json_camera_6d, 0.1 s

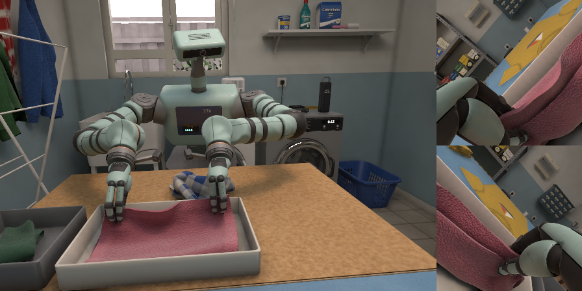R -204 145 563, 4 100 -7, 5 -7 -100, 4, tips 12 41 104, 16 56 106, 3 60 104. L -2 136 575, 4 100 -7, -5 7 100, 2, tips 13 -23 104, 18 -38 104, 3 -37 105. Base. Camera 1161, -2 -97 -25
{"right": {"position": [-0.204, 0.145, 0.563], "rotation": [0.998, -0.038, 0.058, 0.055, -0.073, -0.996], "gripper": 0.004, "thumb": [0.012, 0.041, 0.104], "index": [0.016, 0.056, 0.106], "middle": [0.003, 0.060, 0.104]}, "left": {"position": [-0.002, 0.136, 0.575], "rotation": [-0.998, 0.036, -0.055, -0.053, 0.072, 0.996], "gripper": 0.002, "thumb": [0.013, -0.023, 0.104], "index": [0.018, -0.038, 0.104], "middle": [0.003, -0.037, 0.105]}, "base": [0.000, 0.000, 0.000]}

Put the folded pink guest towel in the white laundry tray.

{"right": {"position": [-0.206, 0.157, 0.584], "rotation": [0.996, -0.041, 0.075, 0.075, 0.003, -0.997], "gripper": 0.000, "thumb": [0.016, 0.064, 0.094], "index": [0.017, 0.036, 0.100], "middle": [0.004, 0.058, 0.104]}, "left": {"position": [-0.003, 0.148, 0.598], "rotation": [-0.996, 0.039, -0.074, -0.074, 0.000, 0.997], "gripper": 0.000, "thumb": [0.015, -0.043, 0.098], "index": [0.015, -0.025, 0.097], "middle": [0.004, -0.032, 0.101]}, "base": [0.000, 0.000, 0.000]}
